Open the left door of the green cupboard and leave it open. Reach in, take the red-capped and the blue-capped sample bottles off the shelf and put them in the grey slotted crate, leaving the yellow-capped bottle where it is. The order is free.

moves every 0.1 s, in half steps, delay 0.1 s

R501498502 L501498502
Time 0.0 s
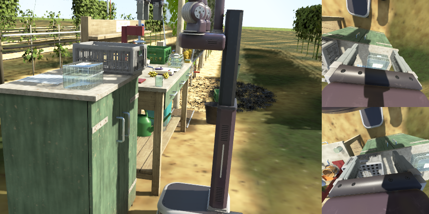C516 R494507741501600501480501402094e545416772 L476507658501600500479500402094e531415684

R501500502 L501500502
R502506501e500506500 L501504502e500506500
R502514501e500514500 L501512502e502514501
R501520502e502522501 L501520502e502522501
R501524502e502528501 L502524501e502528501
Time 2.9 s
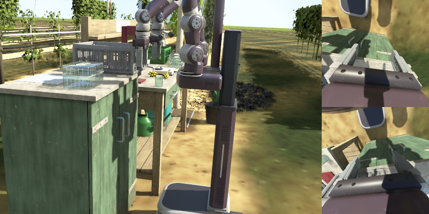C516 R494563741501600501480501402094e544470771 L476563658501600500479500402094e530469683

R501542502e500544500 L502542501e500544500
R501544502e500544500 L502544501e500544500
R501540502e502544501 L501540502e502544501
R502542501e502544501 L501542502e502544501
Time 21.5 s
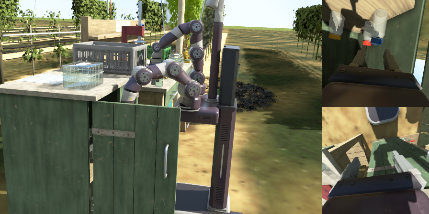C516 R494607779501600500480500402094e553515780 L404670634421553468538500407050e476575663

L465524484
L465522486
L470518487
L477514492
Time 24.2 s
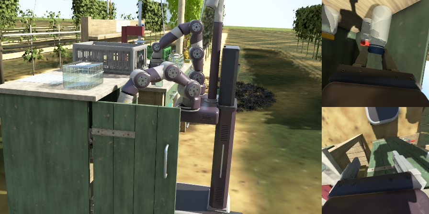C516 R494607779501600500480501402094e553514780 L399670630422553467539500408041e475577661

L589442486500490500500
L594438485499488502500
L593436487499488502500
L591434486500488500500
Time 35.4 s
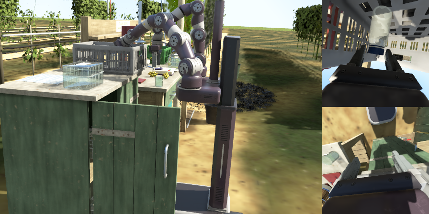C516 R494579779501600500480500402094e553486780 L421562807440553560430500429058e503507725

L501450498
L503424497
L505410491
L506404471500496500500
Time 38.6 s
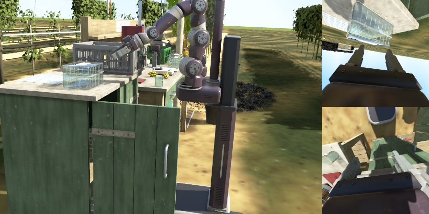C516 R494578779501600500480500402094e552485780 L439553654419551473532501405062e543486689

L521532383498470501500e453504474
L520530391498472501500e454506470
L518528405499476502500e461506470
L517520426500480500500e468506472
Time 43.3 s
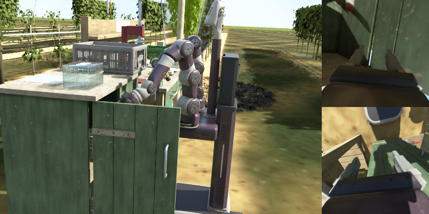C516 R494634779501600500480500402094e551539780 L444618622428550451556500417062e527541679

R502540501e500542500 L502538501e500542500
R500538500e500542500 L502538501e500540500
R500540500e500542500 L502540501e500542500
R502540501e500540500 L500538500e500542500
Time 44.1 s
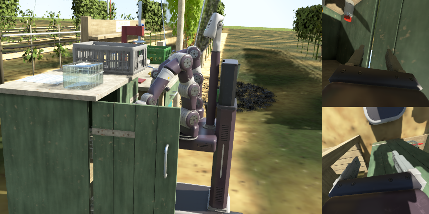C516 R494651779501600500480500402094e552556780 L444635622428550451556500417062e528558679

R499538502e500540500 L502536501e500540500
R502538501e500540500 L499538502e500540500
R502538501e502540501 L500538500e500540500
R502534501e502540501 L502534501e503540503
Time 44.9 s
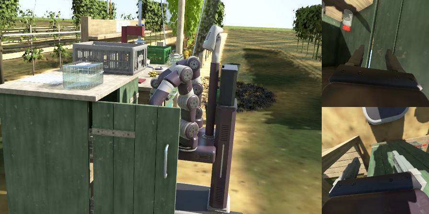C516 R494665779501600500480500402094e553572780 L444649622428550451556500417062e529574680

hold
hold
hold
L502498501499490502500
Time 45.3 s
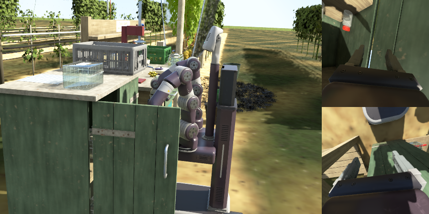C516 R494666779501600500480500402094e553573780 L444650622428550451556500417062e529575680

L502498499499480502500
R500500500 L505500497502474501500
L505500495502472501500
L505500495500470500500
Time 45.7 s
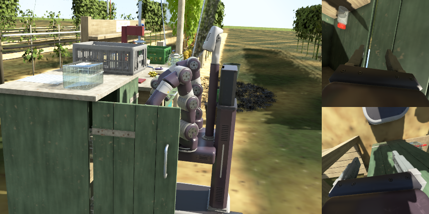C516 R494666779501600500480500402094e552573780 L444650622434550444565500424062e528575681

L507500496500470500500
L507500498500472500500
L502500499502476501494
L484504506502484501500
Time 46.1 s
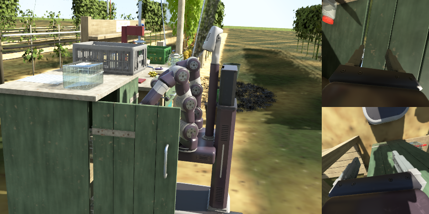C516 R494666779501600500480500402094e552573780 L445650621447550431579500439062e524575681

L461510514
L436516521501500498500
L418520527502502499500
L408522530
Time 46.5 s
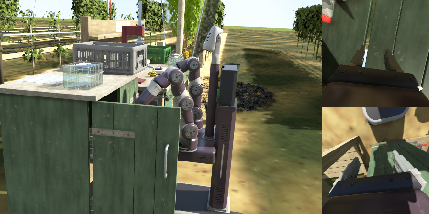C516 R494666779501600500480500402094e552573780 L440652622452550428584501445056e516577681

L403522533502500501500
L401522532502500499500
L401522534502500499500
L401522532502498501500
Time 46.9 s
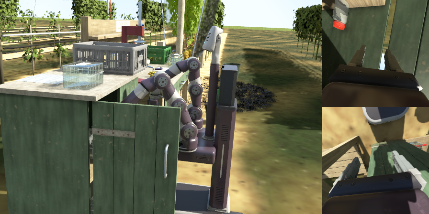C516 R494666779501600500480500402094e552573780 L418658630454553429584500446056e499584681

L401522532502498501500
L401522532502496501500
L404522531502496501500
L411518529502496501500
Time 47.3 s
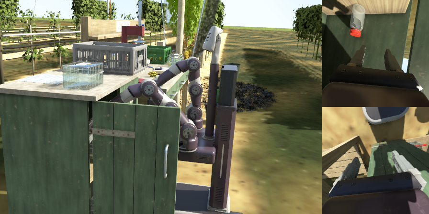C516 R494666779501600500480500402094e553573780 L400662636456554428585500448056e483596683

L420516525502496501500
L438512520
L457506513499498502500
L477500506499500502500
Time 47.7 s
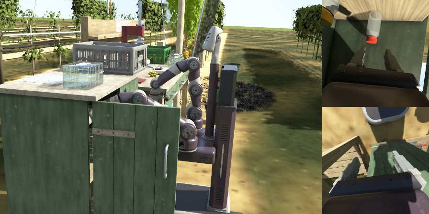C516 R494666779501600500480500402094e553573780 L382668642460556428587500451056e471612686

hold
hold
hold
hold
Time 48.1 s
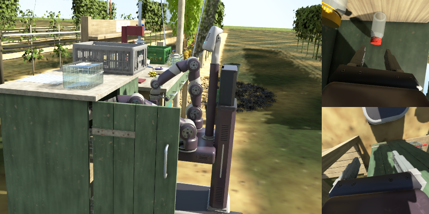C516 R494666779501600500480500402094e553573780 L379668643460556428587500451056e469616687

hold
L502496499
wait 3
L495506488
L487516473
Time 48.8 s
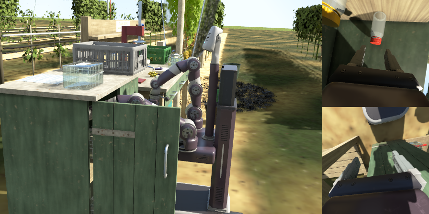C516 R494666779501600500480500402094e553573780 L379668643460556428587500451056e469615686

L484526462
L482528460
L480528459
L482526462499498502500
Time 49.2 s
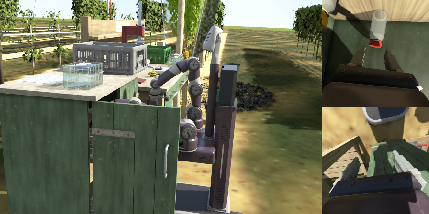C516 R494666779501600500480500402094e553573780 L375673636460556428587500451056e466622683

L485522467
L488516476
L494506486
hold
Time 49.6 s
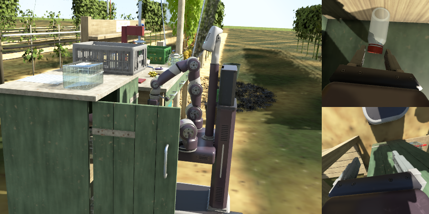C516 R494666779501600500480500402094e553573780 L372678629460556427588500452056e463633679

hold
L501498502500500500481
hold
hold
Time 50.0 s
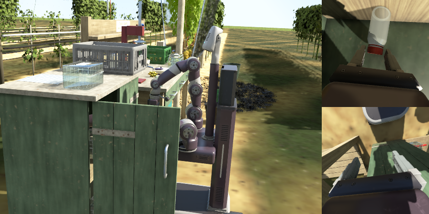C516 R494666779501600500480500402094e553573780 L371679628460556427588500452050e462635679

L502496501500500500494
hold
hold
L512478501
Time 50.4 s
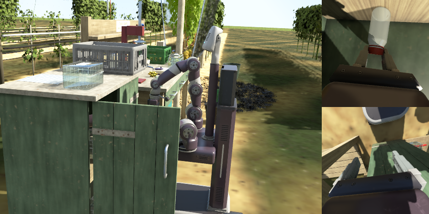C516 R494666779501600500480500402094e553573780 L371679628461556427588500452040e462635679

L524462505499502502500
L538450507500504500500
L548448505500508500500
L563442505500512500500
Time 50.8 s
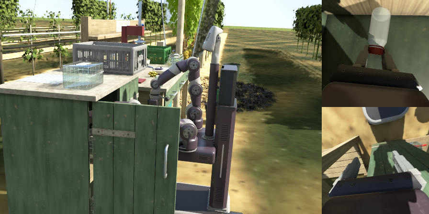C516 R494666779501600500480500402094e553573780 L375673629459555428587501451040e466623679

L577436507501514498500
L592434507501514498500
L598438507501512498500
L602446506501508498500
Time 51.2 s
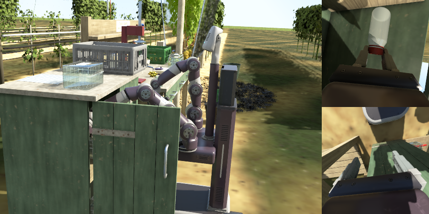C516 R494666779501600500480500402094e552573780 L392659630451555433581501441040e481600679

L607454505
L611464504501496498500
L611472504501492498500
L613476505501490498500
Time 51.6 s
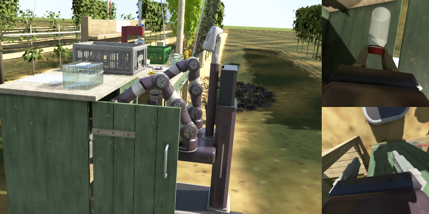C516 R494666779501600500480500402094e552573780 L414650631450555434580500440040e500584681

L613474505500490500500
L613468505500488500500
L609462504501486498500
L601446502501486498500
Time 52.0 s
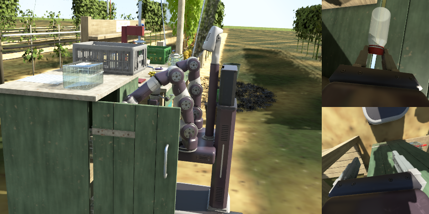C516 R494666779501600500480500402094e552573780 L437644632454555431584501445040e519576684

L587432502501488498500
L558418502
L529414500500494500500
L511426499500496500500
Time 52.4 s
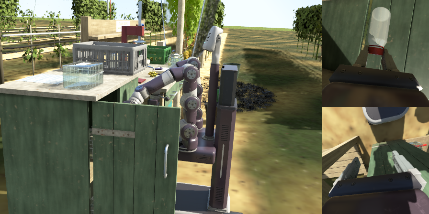C516 R494666779501600500480500402094e552573780 L452630633458556428587500450040e538573688

L504446499
L502470501
L500488500
hold
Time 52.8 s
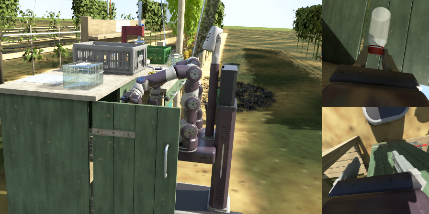C516 R494666779501600500480500402094e552573780 L453621633459556428587500451040e543573688

hold
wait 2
R502498501 L502496501
R502492501 L502492501
R502484501e500486500 L502484501e500486500
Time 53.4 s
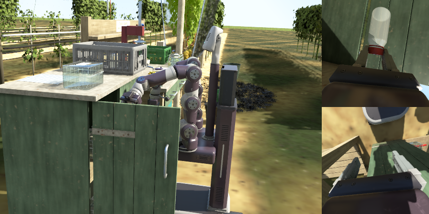C516 R494666779501600500480500402094e552573780 L452621633459556428587500451040e543573688

R500476500e498474499 L500476500e498476499
R500470500e496466499 L500468500e498466499
R502464501e498464499 L502464501e500464500
R502456501e500458500 L502456501e500458500
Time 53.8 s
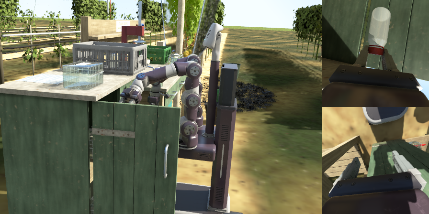C516 R494660779501600500480500402094e553569780 L452615632459556428587500451040e542569688

R502450501e502456501 L502450501e502456501
R500444500e504456499 L500442500e502456501
R500446500e504456501 L502444501e502456501
R500454500e500456500 L502454501e500456500
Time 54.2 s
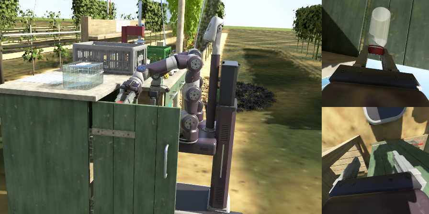C516 R494651779501600500480500402094e553560780 L452606632459556428587500451040e543560688

R502456501e500456500 L500456500e500456500
R502456501e500456500 L499454502e500456500
R501456502e500456500 L501452502e500456500
R499458502e498456499 L502456501e500456500
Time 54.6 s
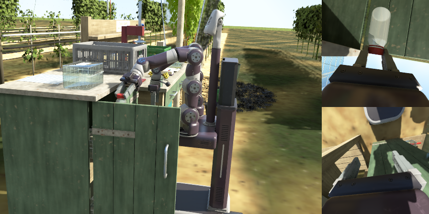C516 R494640779501600500480500402094e554551780 L452595633459556428587500451040e543550688

R500456500e498456499 L502456501e500456500
R500454500e500456500 L500454500e500456500
R502456501e500456500 L500454500e500456500
R502458501e500456500 L502458501e500456500
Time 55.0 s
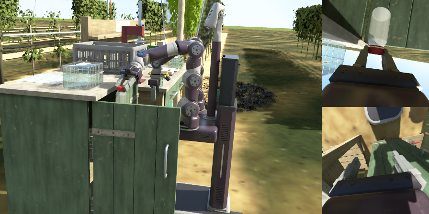C516 R494631779501600500480500402094e553541780 L452586633459556428587500451040e543541688

R502456501e500456500 L502454501e500456500
R500454500e500456500 L502454501e500456500
R500456500e498456499 L502456501e500456500
R500456500e500456500 L502456501e500456500
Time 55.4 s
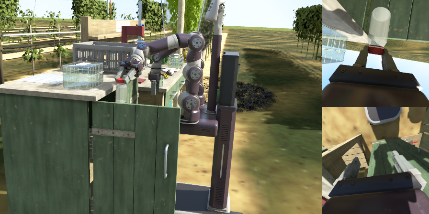C516 R494623779501600500480500402094e553532780 L452578632459556428587500451040e543532688

R502456501e500456500 L500454500e500456500
R502454501e502456501 L500454500e500456500
R500456500e500456500 L501454502e500456500
R500454500e500456500 L501454502e500456500
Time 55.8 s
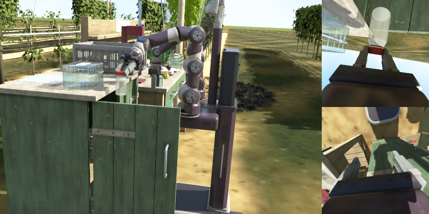C516 R494613779501600500480500402094e554523780 L452568632459556428587500451040e543523688

R501456502e500456500 L502456501e500456500
R501456502e500456500 L500456500e500456500
R502456501e500456500 L502456501e500456500
R500456500e500456500 L502454501e500456500
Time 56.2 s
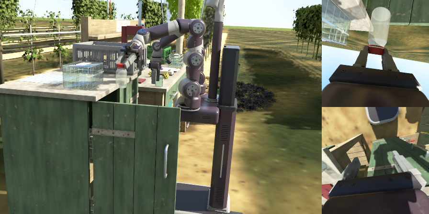C516 R494605779501600500480500402094e553514780 L452560632459556428587500451040e543514688

R500456500e498456499 L502456501e500456500
R500456500e500456500 L500456500e500456500
R502456501e500456500 L500454500e500456500
R502454501e502456501 L502452501e500456500
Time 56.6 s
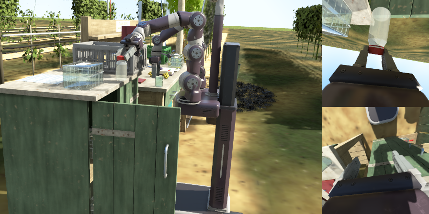C516 R494595779501600500480500402094e553505780 L452550632459556428587500451040e543505688

R502454501e500456500 L502454501e502456501
R502454501e500456500 L501456502e500456500
R500456500e498456499 L501456502e500456500
R500460500e496456499 L502458501e500456500
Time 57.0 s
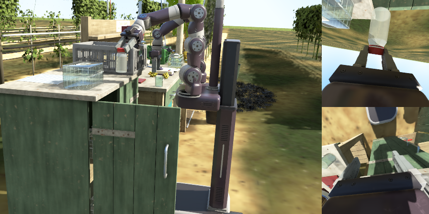C516 R494586779501600500480500402094e553496780 L452541633459556428587500451040e543496688

R502466501e494456500 L502464501e498456499
R501474502e496466501 L502472501e498464499
R501482502e498478499 L502482501e498478499
R502490501 L500490500e500492500
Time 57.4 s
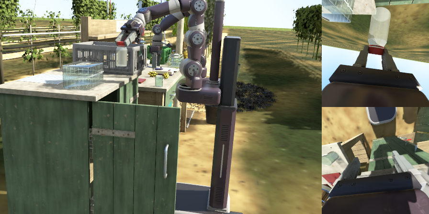C516 R494579779501600500480500402094e552487780 L452534633459556428587500451040e543487688

hold
hold
hold
L495492524500506500500
L486486548500514500500
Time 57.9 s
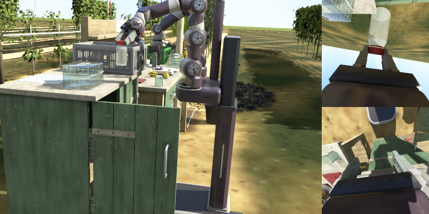C516 R494579779501600500480500402094e553486780 L452534632459556428587500451040e542486688

L477480573500522500500
L471476589500528500500
L465472600500532500500
L464472606502532501500
